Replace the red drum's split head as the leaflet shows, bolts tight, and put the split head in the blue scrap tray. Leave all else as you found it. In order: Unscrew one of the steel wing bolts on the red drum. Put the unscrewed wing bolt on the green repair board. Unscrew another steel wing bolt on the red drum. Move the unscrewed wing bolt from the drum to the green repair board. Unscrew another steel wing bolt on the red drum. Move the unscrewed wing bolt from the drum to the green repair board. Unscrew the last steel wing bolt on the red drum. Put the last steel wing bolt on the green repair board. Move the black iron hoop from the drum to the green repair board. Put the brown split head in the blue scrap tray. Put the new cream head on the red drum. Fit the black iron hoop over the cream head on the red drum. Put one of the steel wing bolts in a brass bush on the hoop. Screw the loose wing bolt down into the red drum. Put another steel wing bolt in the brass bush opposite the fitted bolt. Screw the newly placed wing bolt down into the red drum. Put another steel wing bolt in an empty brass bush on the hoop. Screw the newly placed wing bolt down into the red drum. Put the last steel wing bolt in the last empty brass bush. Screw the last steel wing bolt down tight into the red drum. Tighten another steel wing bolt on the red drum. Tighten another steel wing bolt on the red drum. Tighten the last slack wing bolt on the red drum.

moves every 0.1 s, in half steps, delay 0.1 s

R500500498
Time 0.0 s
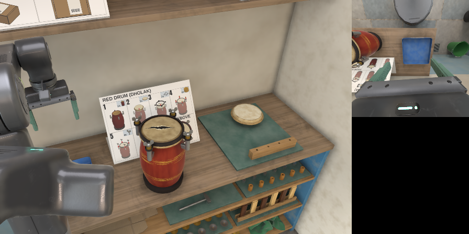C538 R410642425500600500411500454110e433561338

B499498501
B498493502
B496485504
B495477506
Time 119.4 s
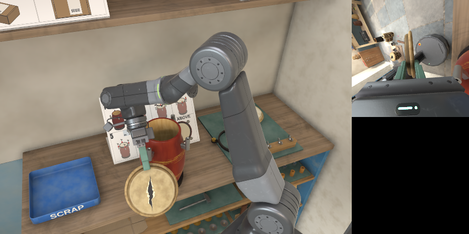C538 R477674402534579449475560576022e517574388

R458546473517418487500
R455542483517418487500
R451540492515416487500
R447538500513416486500
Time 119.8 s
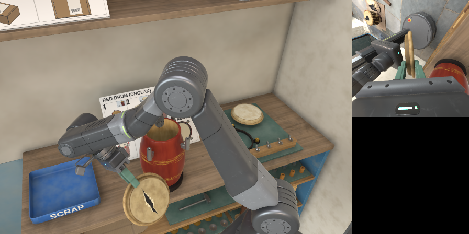C538 R467684397562578491438555555022e499584375

R441534510511418486500
R437530518511418484500
R431528527512416482500
R428528532512416482500
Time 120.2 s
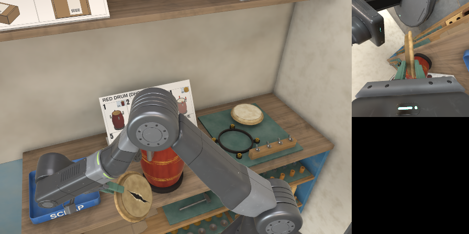C538 R453691399561569539422561515022e488595364

R425526540510416480500
R421522547511418478500
R416520552513418478500
R411520556513418476500
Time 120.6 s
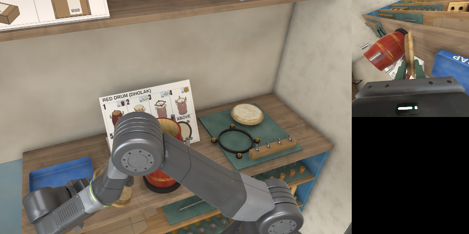C538 R435697408535556575437574475022e482603359

R411520557513418474500
R408518559515418475500
R409518557517418475500
R412520552520422473500
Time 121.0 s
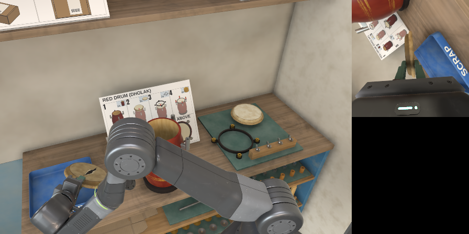C538 R414701419492543590476587457022e478608366

R421522545519428475500
R432524541517436479500
R452526533513452484500
R471528523510470490500
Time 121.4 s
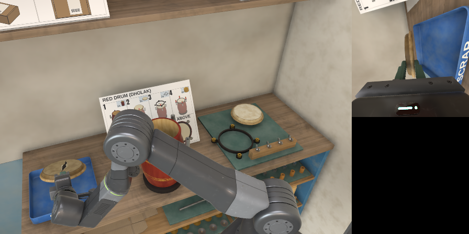C538 R397707427455535582513594467022e476613380

R487526514505486495500
R500520510500496500500
R505510505
hold
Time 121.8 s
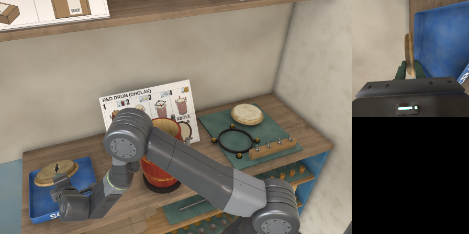C538 R394713429448534578519594472022e474616383

R504496501500500500500
hold
hold
hold
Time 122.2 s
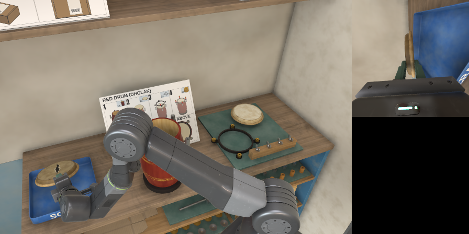C538 R394712429448535578519594471022e474616383

hold
hold
R504496503
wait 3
R504520501
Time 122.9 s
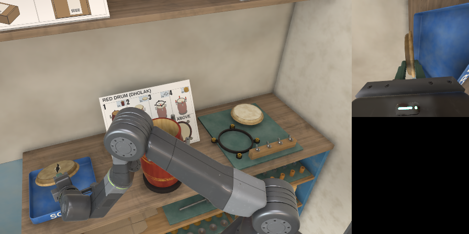C538 R394712429448535578519594471022e475616384

R504540501
R502546502
R502538500
R504528501
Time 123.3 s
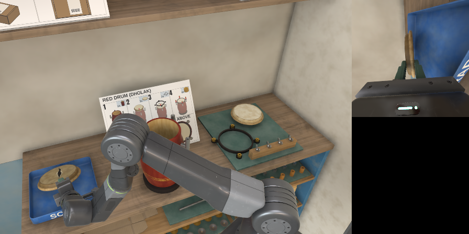C538 R394722430448535578519594471022e471623385

R502518500500500500510
R502506500500500500507
R502498500
hold
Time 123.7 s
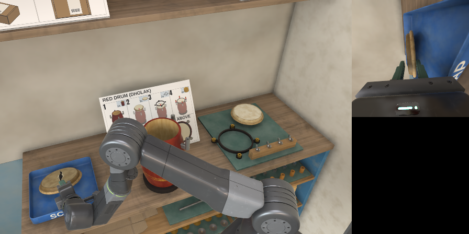C538 R394724430448534578519594472032e470625385

R502496500498500500500
R502508498491500494504
R505520497482500488508
R504526499476500485500
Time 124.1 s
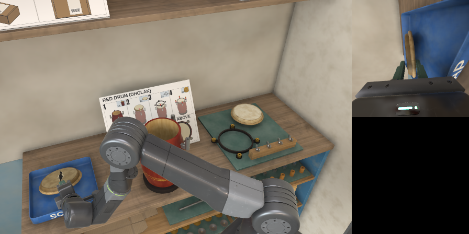C538 R394726430449542575523591465029e471624385

R504526499476500485512
R502524498478500485500
R500520498480500488500
R502514500484500491500
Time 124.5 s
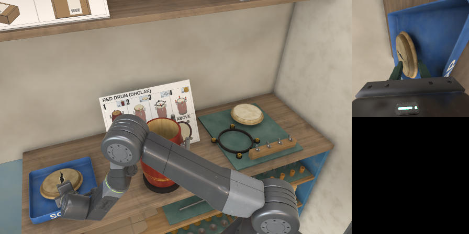C538 R394732429455559567533581451041e472622386

R504510501487500491500
R502504500
R502498498
R508488491500500500500
